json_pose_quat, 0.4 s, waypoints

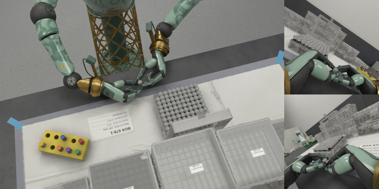R 532 -1 24, -25 92 -31, 96 27 0, 0, tips 12 32 104, 14 47 105, 5 38 53. L 529 9 38, 39 -90 -20, -92 -40 0, 1, tips 14 -30 104, 14 -48 105, 6 -38 54. Camera 891 -72 705, -43 10 -90, 26 97 -2
{"right": {"position": [0.532, -0.001, 0.024], "rotation": [0.468, -0.489, -0.644, -0.357], "gripper": 0.000, "thumb": [0.012, 0.032, 0.104], "index": [0.014, 0.047, 0.105], "middle": [0.005, 0.038, 0.053]}, "left": {"position": [0.529, 0.009, 0.038], "rotation": [0.349, 0.648, -0.425, 0.527], "gripper": 0.001, "thumb": [0.014, -0.030, 0.104], "index": [0.014, -0.048, 0.105], "middle": [0.006, -0.038, 0.054]}}

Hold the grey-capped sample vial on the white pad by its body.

{"right": {"position": [0.532, -0.002, 0.022], "gripper": 0.001, "thumb": [0.017, 0.061, 0.087], "index": [0.020, 0.017, 0.087]}, "left": {"position": [0.529, 0.009, 0.036], "rotation": [0.349, 0.648, -0.424, 0.527], "gripper": 0.000, "thumb": [0.017, -0.059, 0.088], "index": [0.019, -0.020, 0.088], "middle": [0.006, -0.038, 0.052]}}
